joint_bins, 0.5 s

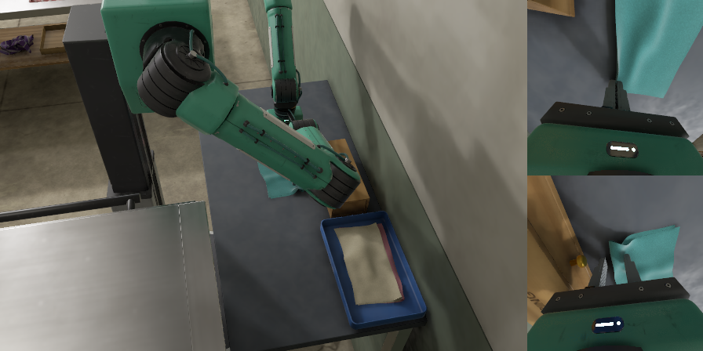R joints 53 13 -112 89 -131 64 -1, 383 10 879, 1 0 -100, -100 -8 -1, 32. L joints 57 38 -121 105 42 -55 5, 354 196 879, 1 1 -100, -100 -6 -1, 2. Torso joints 942. Base. Camera 167 -1048 2126, 6 66 -75, 100 -10 0

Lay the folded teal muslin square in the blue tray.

127 128 128 126 128 127 127 74 128 128 128 128 128 128 128 1 128 128 128 128
